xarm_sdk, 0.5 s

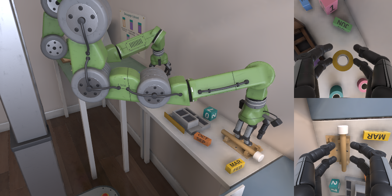R 552 -416 93, 21 0 -98, -98 0 -21, 31, tips 18 -24 146, 18 23 146, -18 23 146, -18 -23 146. L 573 200 103, 29 25 -93, 85 -50 13, 44, tips 18 30 147, 18 -30 147, -18 -32 146, -18 32 147. Base. Camera -67 -750 586, 44 75 -49, 87 -50 1
right.set_servo_cartesian([551.9, -415.8, 93.2, -168.0, 0.0, -90.2])
right.set_gripper_position(209)
right.move_thumb(18.4, -23.7, 146.4)
right.move_index(18.4, 23.3, 146.4)
right.move_middle(-18.4, 23.3, 146.4)
right.move_ring(-18.4, -23.3, 146.4)
left.set_servo_cartesian([573.0, 200.0, 102.7, 172.1, -20.9, 62.3])
left.set_gripper_position(299)
left.move_thumb(18.4, 30.0, 146.7)
left.move_index(18.4, -30.3, 146.7)
left.move_middle(-18.4, -31.6, 146.5)
left.move_ring(-18.4, 32.0, 146.6)
base.move(0.0, 0.0, 0.0)

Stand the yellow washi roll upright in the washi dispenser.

right.set_servo_cartesian([552.2, -416.0, 93.0, -168.0, 0.0, -90.3])
right.set_gripper_position(211)
right.move_thumb(18.4, -23.6, 146.4)
right.move_index(18.4, 23.7, 146.5)
right.move_middle(-18.4, 23.7, 146.5)
right.move_ring(-18.4, -23.7, 146.5)
left.set_servo_cartesian([536.2, 223.6, 112.1, 172.4, -1.0, 71.8])
left.set_gripper_position(302)
left.move_thumb(18.4, 30.2, 146.7)
left.move_index(18.4, -30.7, 146.8)
left.move_middle(-18.4, -24.1, 145.4)
left.move_ring(-18.4, 24.7, 145.1)
base.move(0.1, -0.1, 0.0)
